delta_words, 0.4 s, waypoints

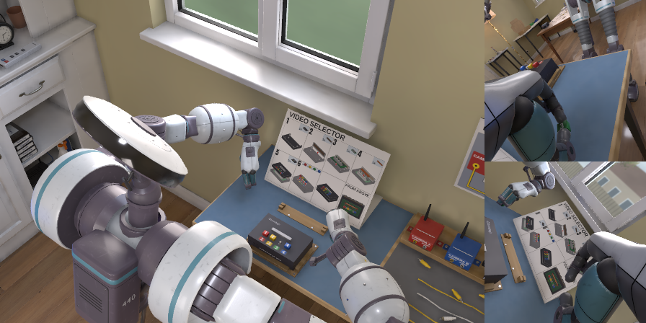R 294 1354 1026, 30 88 37, -11 -35 93, 10, tips 24 37 133, 26 80 136, 9 54 93. L 1 1517 1386, 1 99 -12, -9 12 99, 2, tips 24 -41 133, 27 -72 135, 9 -54 84. Base. Camera 1549, -1 71 71, 100 1 0

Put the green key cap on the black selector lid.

R right 0 tipaway 0 open 1t500500500i500500500m500500500 L right 16 up 13 near 53 tipaway 1 ccw 26 tipright 7 close 1t501491497i502509496m500500495 B500500500
